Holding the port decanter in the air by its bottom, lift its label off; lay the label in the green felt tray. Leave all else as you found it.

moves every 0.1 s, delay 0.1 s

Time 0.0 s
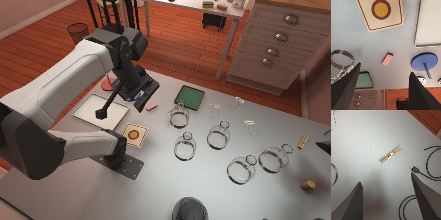C552 R621624318506595530590482539075 L469618350520593530424495565075

hold
R499500501500499500500 L500500500500501500500
R498500502501496499500 L501500500500504499500
R495500504502492499500 L502500500500508497500
R492501506503488498500 L504500501499512496500
R488501509504484497500 L505500502500516494500
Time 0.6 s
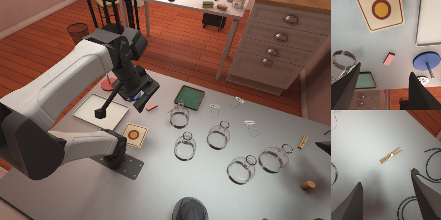C552 R620624318505595531588481543075 L469618350522593529427496568075

R485500511505480496500 L507500503500520493500
R483499513507475495500 L510500504502524491500
R481498514508472494500 L513500506503527489500
R480498514508470493500 L516500508504529488500
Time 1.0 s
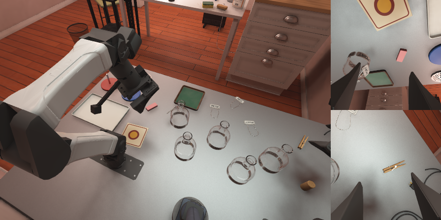C552 R615624322501593538574474562075 L472618350536591522446502584075

R480497514509470493500 L518501510505529487500
R480496514509470493500 L519501511506529487500
R479496515510470492500 L520501512506529487500
R480496516511470492500 L520501512506527487500
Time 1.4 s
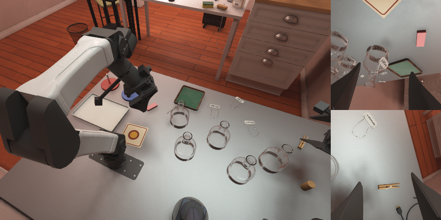C552 R608623327492588547543461581075 L478618353556582508481503598075

R480496516511470492500 L519501511505525488500
R480495516511470491500 L517502510505521489500
R479495516511471491500 L515502509504517490500
R478495516512471491500 L512502507503513492500
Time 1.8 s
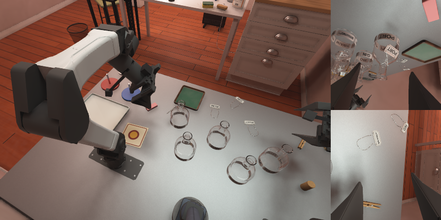C552 R600622333482583553505447585075 L485619357568573493514497599075

R478496517513471491500 L508501506502509495500
R478496518513471491500 L505501504502506497500
R477497518513471491500
R476497518514471492500
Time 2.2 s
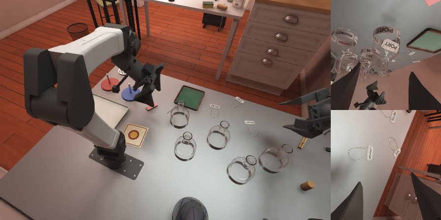C552 R591620340469576557464435567075 L489620360572567486527491596075

R475496518514471492500
R474496518514472492500
R472497519515472492500
R471498519515472492500
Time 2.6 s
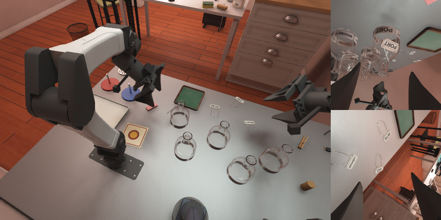C552 R583619345457571556440432541075 L489620360572567486527491596075

R469499520516472492500
R468500520516472493500
R466501518516472494500
R464501517517472494500
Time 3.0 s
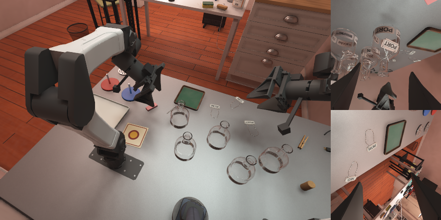C552 R572618352445566551425434503075 L489620360572567486527491596075

R462502516517472494500
R461504515517472494500
R459506513517473494500
R458508511517473495500
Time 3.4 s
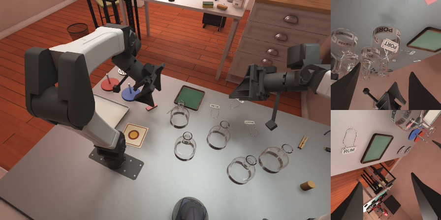C552 R557620358431561540427446458075 L489620360572567486527491596075

R457510508517472495500
R457513505518472496500
R457516501518472496500
R459518497517472496500
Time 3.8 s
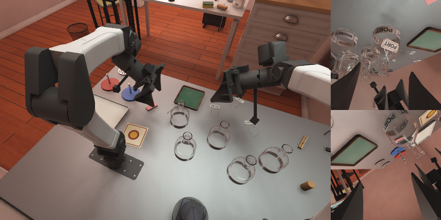C552 R543623360424559528443461428075 L489620360572567486527491596075

R461518495517473496500
R465518491517474496500
R469519489516476497500
R475517489514479497500
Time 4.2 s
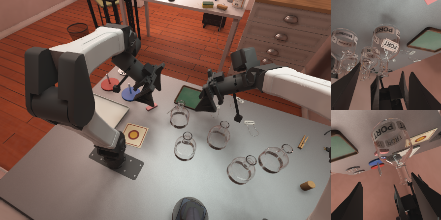C552 R529630358420559513471481406075 L489620360572567486527491596075

R480516490511483498500
R486513491508487498500
R491510493506491499500
R495506495504494499500
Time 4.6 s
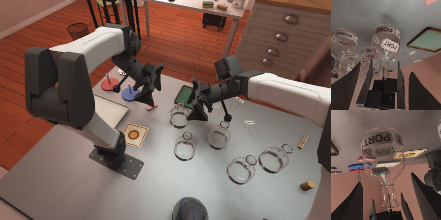C552 R520636354420560503495498400075 L489620360572567486527491596075

hold
hold
hold
R500503501
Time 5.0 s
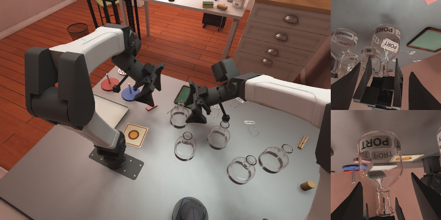C552 R519637353421561502498500400075 L489620360572567486527491596075

R501507501499500500500
R501511502498500500500
R502515502498500499500
R502519503498500499500
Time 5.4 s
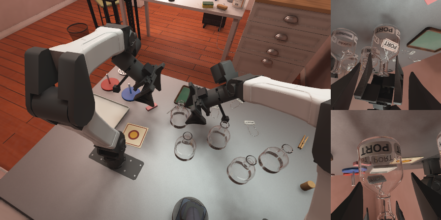C552 R520640354421561500498498400075 L489620360572567486527491596075

R503523503498500499500
R502523502497500499500
R499520502497500499500
R495514502
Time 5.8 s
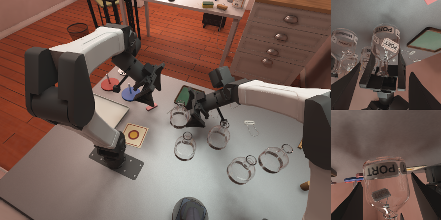C552 R520648355422562498498495400075 L489620360572567486527491596075

R492509502
R491505502
R491503502
R493501501
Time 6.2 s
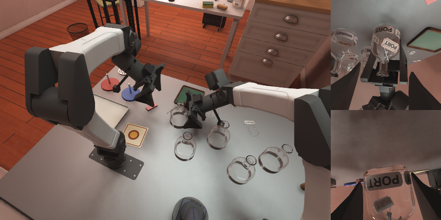C552 R518651355422562498498495400075 L489620360572567486527491596075

R495500500
R497500500
hold
hold
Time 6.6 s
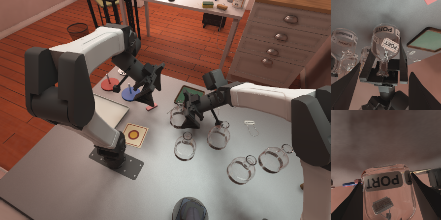C552 R516651355422562498498495400075 L489620360572567486527491596075

R500501501500500500492
hold
hold
hold
R500500500500500500492
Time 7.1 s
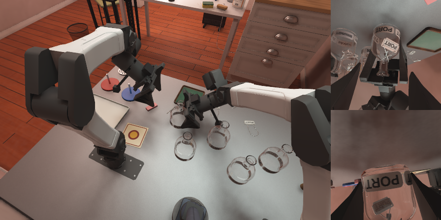C552 R516651355422562498498495400074 L489620360572567486527491596075

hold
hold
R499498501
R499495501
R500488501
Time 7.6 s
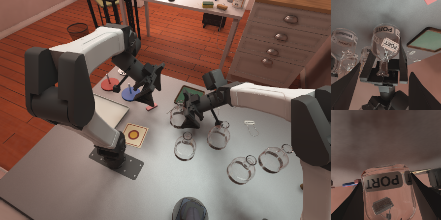C552 R516650355422562498498494400073 L489620360572567486527491596075

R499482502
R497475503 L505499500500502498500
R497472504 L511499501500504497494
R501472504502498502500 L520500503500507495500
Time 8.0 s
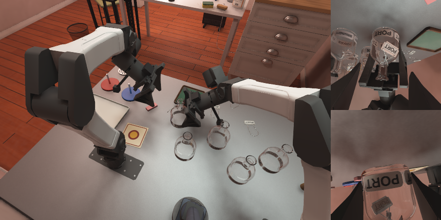C552 R516645355422563497498493400075 L490620360573567485528491595075

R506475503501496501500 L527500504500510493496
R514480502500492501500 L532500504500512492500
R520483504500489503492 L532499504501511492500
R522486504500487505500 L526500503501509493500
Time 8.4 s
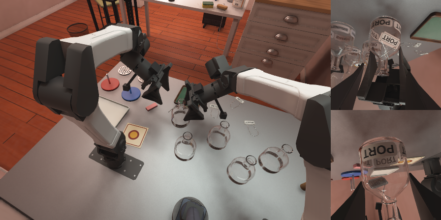C552 R521638356423564492504493400069 L500620361576560475539488591065

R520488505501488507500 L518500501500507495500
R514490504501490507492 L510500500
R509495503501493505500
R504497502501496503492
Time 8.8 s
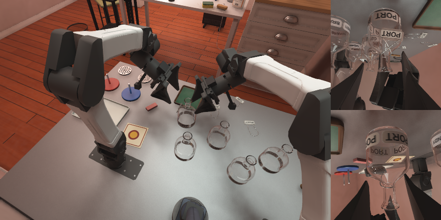C552 R528634357422559480519493402055 L506620362577556469545486588065

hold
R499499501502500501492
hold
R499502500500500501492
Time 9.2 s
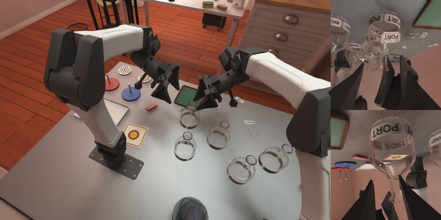C552 R529633357421558479522494402039 L506620362577556469545486588065

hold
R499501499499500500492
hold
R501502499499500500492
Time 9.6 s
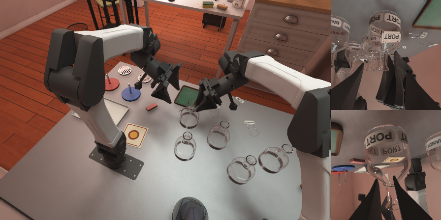C552 R528633357421558480521495402023 L506620362577556469545486588065

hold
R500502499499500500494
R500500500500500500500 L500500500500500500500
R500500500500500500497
